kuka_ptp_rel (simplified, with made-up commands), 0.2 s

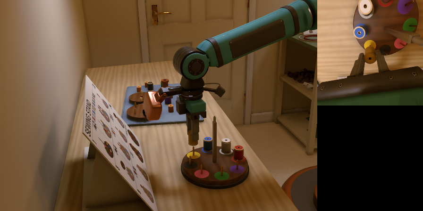R joints 14 6 99 0 75 1, 693 -154 100, 0 1 -100, 26 97 1, 29. Camera 1229 633 601, -44 -81 -39, -87 50 -6

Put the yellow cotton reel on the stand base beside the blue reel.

PTP_REL {A1 -0.07, A2 0.20, A3 0.81, A4 0.00, A5 -1.01, A6 0.06}
GRIP(22.8)
